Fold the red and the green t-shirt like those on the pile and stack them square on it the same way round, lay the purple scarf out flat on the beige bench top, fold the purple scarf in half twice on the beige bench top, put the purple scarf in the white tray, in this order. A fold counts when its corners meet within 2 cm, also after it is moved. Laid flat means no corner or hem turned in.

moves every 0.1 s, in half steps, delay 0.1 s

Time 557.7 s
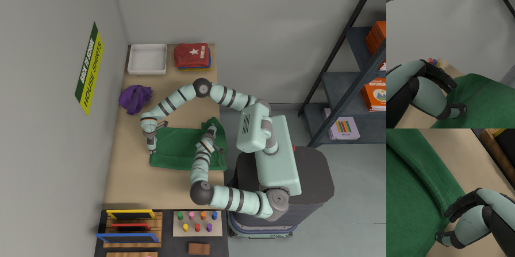C559 R446820418497594534493533406027t513519604i518559605m504559605e509750457 L523820436512593535482537409028t513481604i518441605m503440605e507756335

R505486553484504499500 L502492526491498501500
R505488554483504501500e510508546 L500492525491498501500
R503490554483504501500 L500492525492498499500
R505492554484504499500 L500494525491498501500
R505498554485504499500 L499496527493498502500e505504529
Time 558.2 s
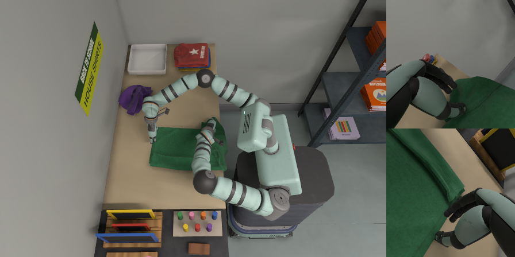C559 R447818432498598518490518402028t512519604i518559605m504559605e513751472 L523818443512595528483530406027t513481604i518441605m503440605e510751344

R505500554487504500500 L500494530493498502500
R503502552488502498500 L500494530491498501500
R505502553487502500500 L502492530491498501500
R507504549487504500500 L503494528492498499500
R504504537492502499500 L500496523494498500500
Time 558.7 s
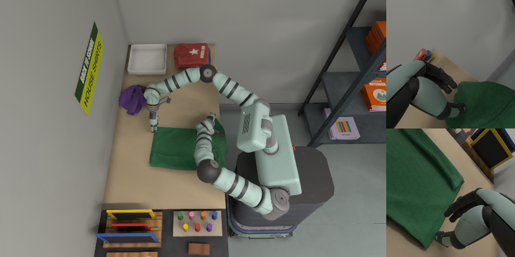C559 R447819447499600505487505401028t512519604i518559605m504559605e517756483 L522818451511597520484522404027t513481604i518441605m503440605e514749354

R503504522496500499500 L501498515497498501500
R504500508498500499500
hold
R503496497
hold
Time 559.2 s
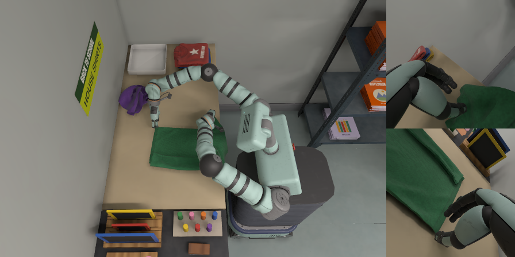C559 R447820453500600500487500401028t512519604i518559605m504559605e518758487 L522818455511598517486519403027t513481604i518441605m503440605e516749359

hold
R503496492 B500498500
R503496486 B500495500
R504496482 B500492500
R503498478 B500489500
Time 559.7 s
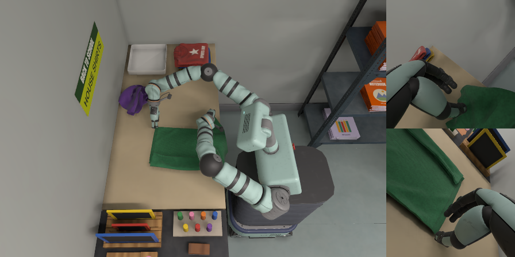C559 R447820452500600500487500401028t512519604i518559605m504559605e518758487 L522818456510598517485519403027t513481604i518441605m503440605e516749360

R502496475 B500487500
R503496473 B500486500
R503496472 B500487500
R503496472 B500488500
R502496475 B499489500
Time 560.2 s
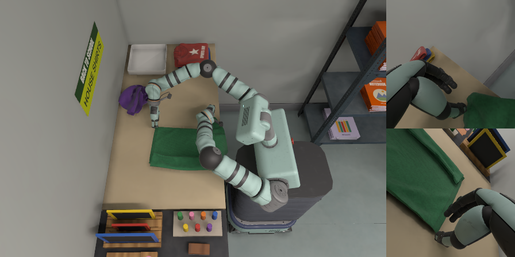C559 R447820453500600500487500401028t512519604i518559605m504559605e517758492 L522818464510598517485519403027t513481604i518441605m503440605e516749366

R502496482 B499492500
R503496491 B500495500
hold
hold
R503496497
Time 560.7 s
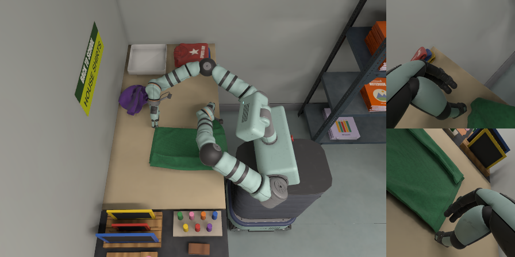C559 R447820453500600500487500401028t512519604i518559605m504559605e516757494 L522818467510598517485519403027t513481604i518441605m503440605e516749370

hold
hold
hold
hold
hold
hold
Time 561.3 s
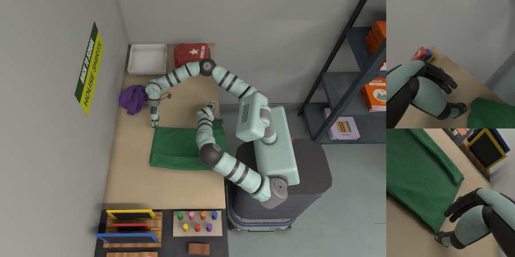C559 R447820453500600500487500401028t512519604i518559605m504559605e516757494 L522818467510598517485519403027t513481604i518441605m503440605e516749370

Le487520494
Le477536488
hold
Re495504496 Le474550485
Le467568478
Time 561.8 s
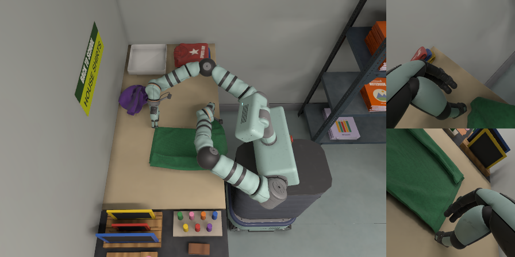C559 R447820453500600500487500401028t512519604i518559605m504559605e516758495 L522818467510598517485519403027t513481604i518441605m503441605e514753369

Le472572484
L503498499e480564489
R505506498 L504508499496498501500e492536504
R505510498 L504510501490498503500
R504516499 L505518504486498504500
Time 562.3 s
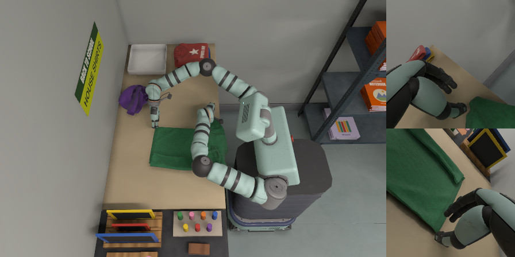C559 R448822453500600500487500401028t512519604i518559605m504559605e516758494 L523820467510599514486515402027t513481604i518441605m503441605e509766367

R504516499 L505524504484496503500
R505518498 L506526502489498502500
R505516498 L504524499492498504500
R503512497 L504518499495498502500e499522508
R503506497 L503512499e496526505
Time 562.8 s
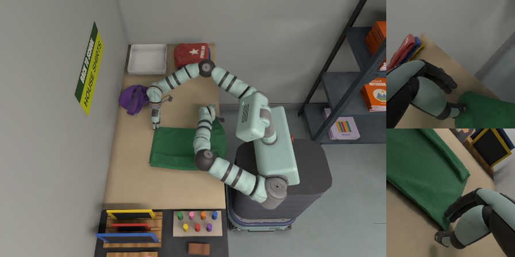C559 R448827453500600500487500401028t512519604i518559605m504559605e515760495 L523826467507600504488505401027t513481604i518441605m503441605e511766372

L503504499498500499500e499514504
R503498499 Le499510502
hold
hold
hold
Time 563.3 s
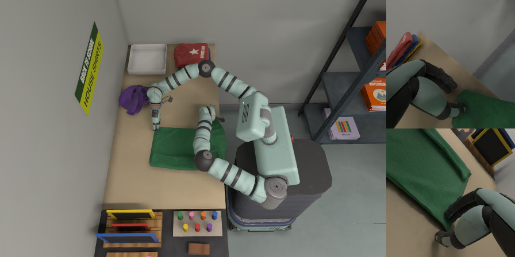C559 R448828453500600500487500401028t512519604i518559605m504559605e515760495 L523828468508600503488504401027t513481604i518441605m503441605e511769372

R503498499 L503500497
R503500499 L503502497
L503504499
R503498497 L503504499
R505500498 L503504497
hold
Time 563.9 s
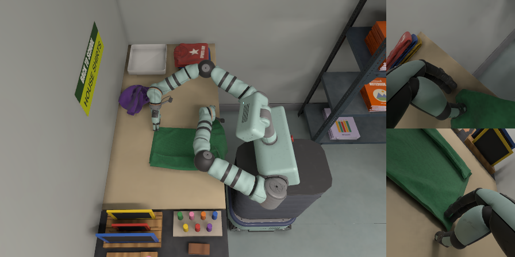C559 R448828453500600500487500401028t512519604i518559605m504559605e515761495 L523829468508600503488504401028t512481604i518441605m503441605e511769372

hold
R500500500 Lt501501500
hold
R503500499
Lt502501501
Rm500501500
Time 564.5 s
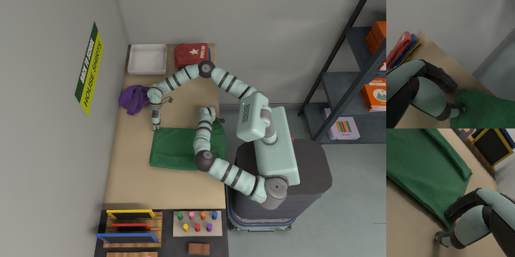C559 R448829452500600500487500401027t512519604i518559605m504559605e515761495 L523829467508600502488503401027t512480604i518441605m503441605e511769373

Ri500501500
hold
Lt502502501
Rm499501501
R503500499t500502500i500498500m500499501 Lt501498500i500503500m500502500
R501500496t500504500i500495500m500496500 L501502496t501495500i500505500m500504501
Rt500504500m500496500 Lt501494500i500505500
R501500496t500504500i500495500m500495500 L502502494i500506500m500505500
R501500496t500504500i500495500m500496500 L502502494t500495500i500506500m500506500
R501500496i500495500m500496500 L502502494t500495500i500506500m500506500
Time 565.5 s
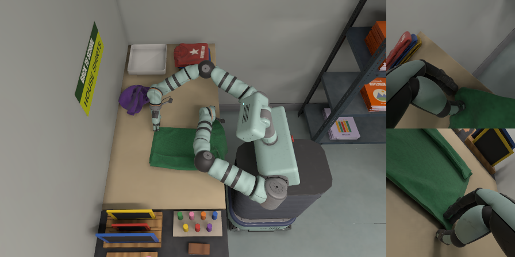C559 R448829452500600500487500401019t513523604i518555605m503555605e515761495 L523829467508600502488503401018t513476605i518446605m503444606e510769372

R501500496t500503500i500495500m500496500 Lt500495500i500506500m500505500
R502500494t500503500i500495500m500496500 L501502496t500495500i500506500m500506500
Rt500504500i500495500m500496500 L502504494t500495500i500506500m500506500
R503500497i500495500m500496500 L502504494t500495500i500507499m500506500
R501502496t500504500i500495500m500496501 L501502496t500495500i500507499m500506500
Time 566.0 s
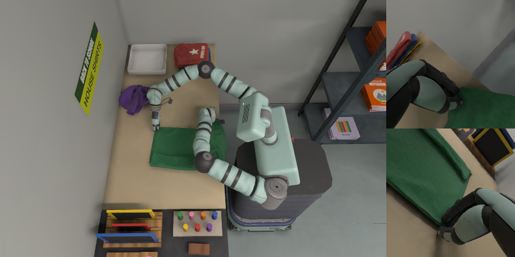C559 R448829451500600500487500401008t513528604i518548605m504549605e514761494 L523829466508600503488503401003t512470605i518454606m503453606e510769371

Rt500504500i500495500m500496501 L501504496t500494500i500506498m500506499
Rt500504500i500495499m500496500 Lt500498499i500503499m500503499
Rt500504500i500495499m500495500 Lt501489496i499508497m500504498
Rt500506500i500495498m500495500 Lt502481492i498513494m501506497
Rt500502499m500495500 Lt503476490i498516492m501507496
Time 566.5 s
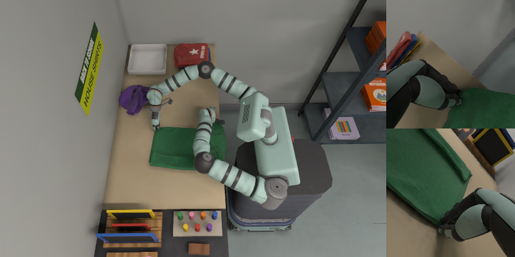C559 R448829450500600500487500401000t513530605i518542606m504543605e514761494 L523829465508600503488503401000t512467605i518458605m503460605e510769370

Rt500507498i499496499m500499499
R502504501t501515495i498491497m500496498 Lm500504498
Rt502523491i498487494m501494496
Rt503525490i498485493
hold
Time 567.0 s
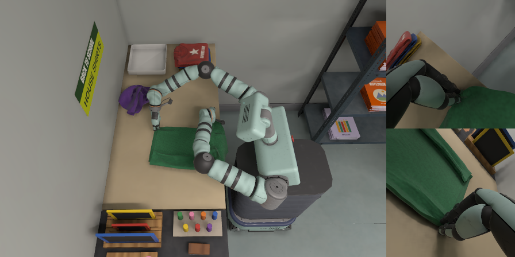C559 R448829450500600500487500401000t512530605i517541605m503541605e514761494 L523829465508600503488503401000t512464604i517457606m505463604e510769370

hold
R504502499
hold
hold
Li498518492
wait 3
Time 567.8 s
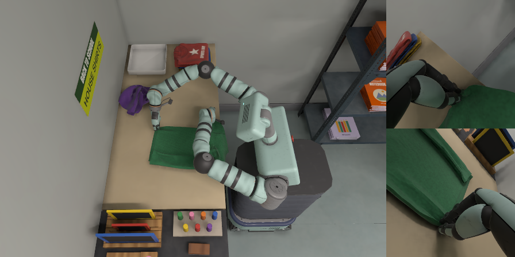C559 R448829450499600500487500401000t513531605i518540605m505541605e514761494 L523829465508600503488504401000t513463604i519457606m505464603e510769370

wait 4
L503502499
hold
hold
hold
R503498499 L501496496
R503494497 L501488496
R502488494 L500480494
R502482494 L503474492
R504480493 L503472491
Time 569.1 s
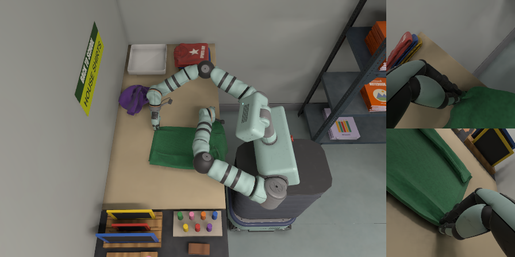C559 R448828450500600500487500401000t513532605i518540605m505541605e514760494 L523827465508600503488504401000t512463604i519459605m505463603e510768370

R504480493501500498500 L503472492
R502486494 L502478494
R501490496 L502484494
hold
hold
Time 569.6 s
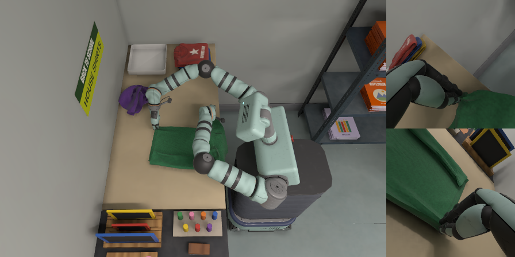C559 R448824449501600500487500401000t512532605i518540605m505541605e515759493 L523821463508600503488504401000t512463604i519460605m505463603e510764368

L503498499499500502500
hold
hold
hold
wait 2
R503494497 L503488492
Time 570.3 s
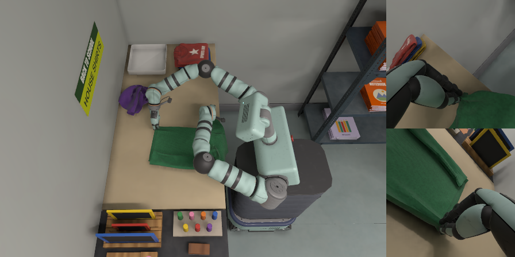C559 R448824449501600500487500401000t512532605i518540605m505541605e515759493 L523821463507600502488503401000t512463604i519460605m505463604e510764368

R504490495499500502500 L501478485
R503488491 L500470481
R502486488 L501466477
R502486488 L500466475503500499500
R503488491 L501470473
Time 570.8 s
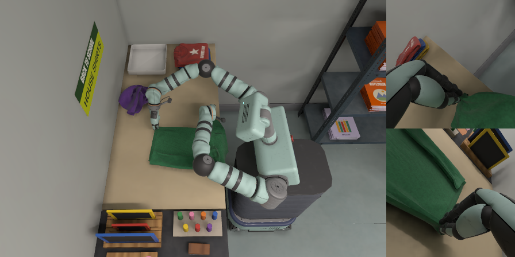C559 R448822447500600500487500401000t512532605i518540605m505541605e515758493 L523814459507600503488504401000t512463604i519460605m505463604e509760364

R504490489 L501476471
R502492488 L502478469
R502492488 L501478466
R503492486 L500480464
R503492486499500502500 L500482464
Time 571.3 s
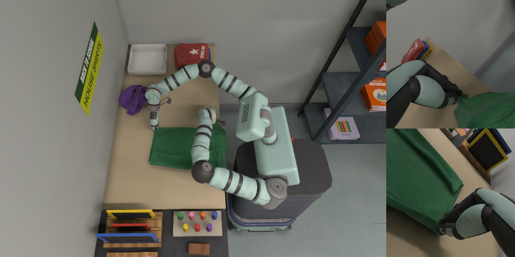C559 R448820444500600500487500401000t512532605i518540605m505541605e514757491 L522808451507600504488505401000t512463604i519459605m505463604e508756355

R501492485 L500484462
R501492485 L501488460
R501494485 L501490460
R503496486 L498494461
R503496486 L498498461
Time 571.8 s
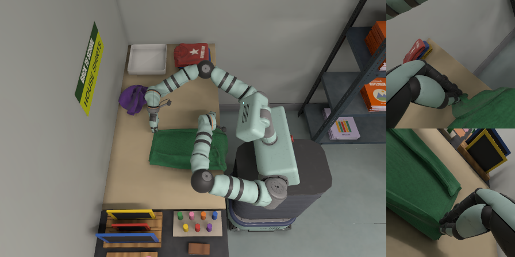C559 R447820441500600500487499401000t512532605i518540605m505541605e514756490 L522805441507600504488505401000t512463604i519460605m505463604e508754345

R501498485 L499500460500500500500
R501498485 L499500460502500501500
R503498486 L501502460503500499500
R503498486 L501504460503500499500
R501498485 L500506462
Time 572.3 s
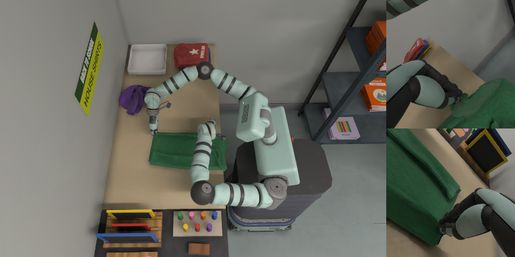C559 R447820437500600500487499401000t512532605i518540605m505541605e513756488 L521806430508600506489506401000t512463604i519460605m505463604e508755334

R501498485 L500506462502500501500
R503500486 L500508464
R503500486 L500510464
R502502488 L499514466
R502504488 L501516466
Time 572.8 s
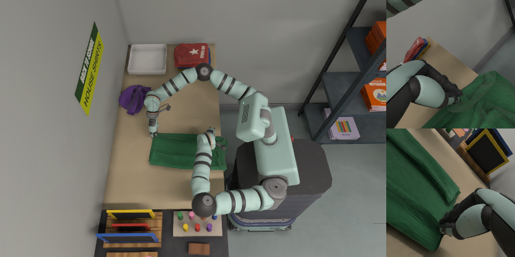C559 R447821434499600500487500401000t512532605i518540605m505541605e512757486 L520810419507599507489508401000t512463604i519460605m505463604e509758321

R502504488 L500520468
R503504491 L500522468
R503506491 L501522471
R503508491 L501524473
R501508492 L500526475
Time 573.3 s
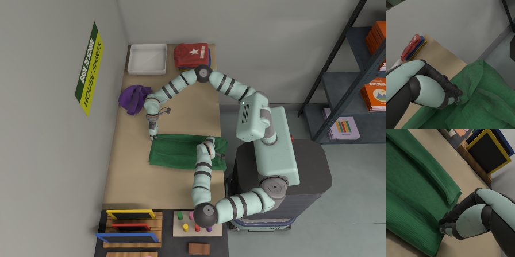C559 R447823431500600500487500401000t512532605i518540605m505541605e511758484 L520817411507599507489508401000t512463604i519460605m505463604e510762313

R501510492 L501526477
R502508494 L502520482
R504504495 L502514488
R503500497
hold
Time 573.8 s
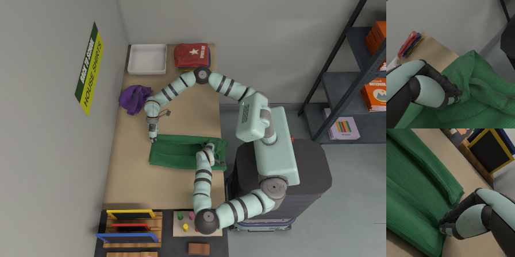C559 R446826429499600500487499401000t512532605i518540605m505541605e510759484 L519822407507599507489508401000t512463604i519460605m505463604e511765310

hold
hold
hold
hold
L504498501
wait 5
R501496496 L504494495
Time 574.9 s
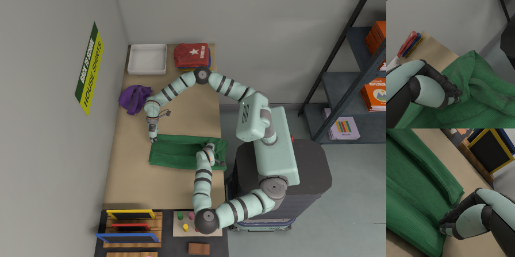C559 R446826429499600500487499401000t512532605i518540605m505541605e510759483 L519822407507599507489507401000t512463604i519460605m505463604e511765310

R502494494 L503492491500502500500
R501494492501500498500 L503494486
R501494490 L503496484498500499500
R501498490 L505498485
R501502490 L505502485
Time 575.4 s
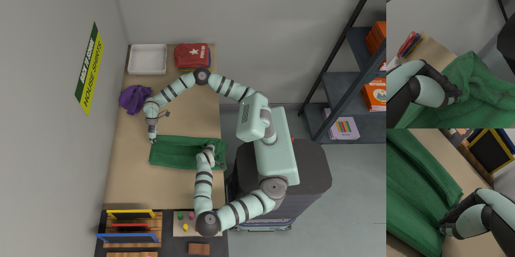C559 R446825427501600500487500401000t512532605i518540605m505541605e509759481 L520821403508600506488507401000t512463604i519460605m505463604e513765307

R501502492 L504504489
R502502494 L503504492
hold
L503500499
hold
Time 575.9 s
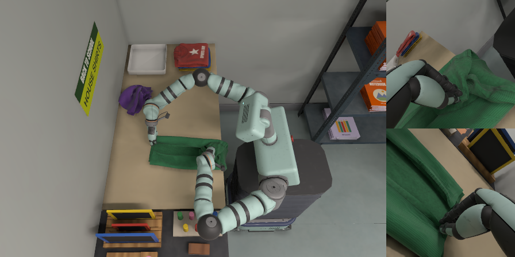C559 R446827426500600500487500401000t512532605i518540605m505541605e508760481 L520823402508600506488507401000t512463604i519461605m505463604e513765305

hold
hold
hold
R502496501
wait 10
Rt503521491i498488494 Lt503482492i497512494m499503498
Rt502512495i499496498m499501499 Lt502492496i499504498m499496500
Rt501497499i500511502m499512501 Lt502508500i500491501m500484503
Rt501488500i500517501m499514501 Lt502517501i499483501m499481502
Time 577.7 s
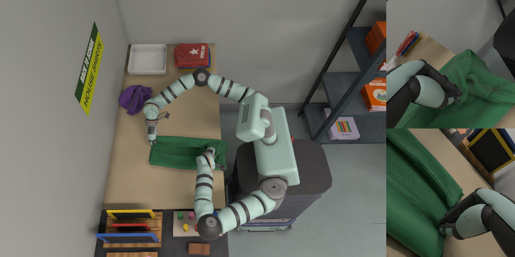C559 R445826426500600500487500401000t512533605i518541605m504542604e508760481 L520823402508600506488507401000t511462603i519461605m504461603e513766305

Rt502486500i499518500m499514500 Lt502521502i499481501m500485502
Rm499510500 Lt502519501i498483499m500490500
Rt500495500i500505499 Lt500507500i499493500
Lt500501500i500498500
Rm500501500 Lt500498500i500501500
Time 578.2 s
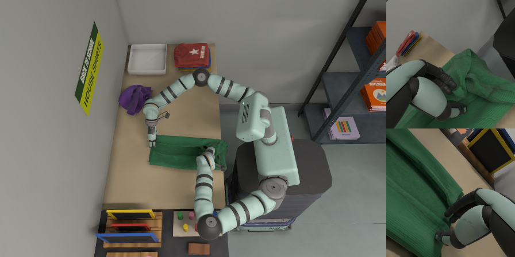C559 R445826426500600500487500401027t513520604i518559605m503559605e508760481 L520823402508600506488507401028t513482604i517440605m504442605e513766305

hold
Li500501500
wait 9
R504490501 L503490499
R504484501 L503482499
R504476499 L503476497
R503472499501500503500 L503472497502500501500
